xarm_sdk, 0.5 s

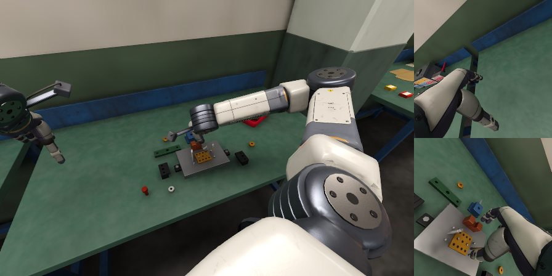R 463 -393 112, -7 -21 -97, 92 -39 2, 75, tips 15 3 125, 23 91 125, 6 95 125, -10 40 66, -21 39 60. L 625 -2 253, 0 0 -100, -100 0 0, 96, tips 15 12 123, 21 -106 124, 4 -106 125, -13 -107 122, -28 -104 102. Base. Head -46 43. Camera 107 -59 585, 51 -53 -68, -72 -69 0
right.set_servo_cartesian([463.1, -393.3, 111.8, 178.8, 12.9, 66.8])
right.set_gripper_position(662)
right.move_thumb(14.9, 3.3, 124.7)
right.move_index(23.5, 91.1, 125.3)
right.move_middle(6.5, 95.2, 125.2)
right.move_ring(-9.8, 39.9, 65.8)
right.move_little(-21.3, 38.9, 59.9)
left.set_servo_cartesian([624.7, -2.0, 252.7, 180.0, 0.0, -90.0])
left.set_gripper_position(850)
left.move_thumb(15.1, 12.0, 123.1)
left.move_index(21.1, -105.7, 124.2)
left.move_middle(4.0, -106.2, 125.3)
left.move_ring(-12.5, -106.9, 121.6)
left.move_little(-28.1, -104.4, 102.2)
base.move(0.0, 0.0, 0.0)
head.move(-46.0, 43.1)

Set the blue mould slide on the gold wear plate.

right.set_servo_cartesian([543.9, -430.0, 115.4, 176.6, 5.4, 66.5])
right.set_gripper_position(503)
right.move_thumb(14.9, 16.8, 124.6)
right.move_index(23.4, 82.8, 125.4)
right.move_middle(6.5, 85.0, 125.3)
right.move_ring(-9.8, 39.9, 64.8)
right.move_little(-21.3, 38.9, 58.9)
left.set_servo_cartesian([624.9, -2.1, 252.6, 180.0, 0.0, -90.0])
head.move(-46.0, 43.0)
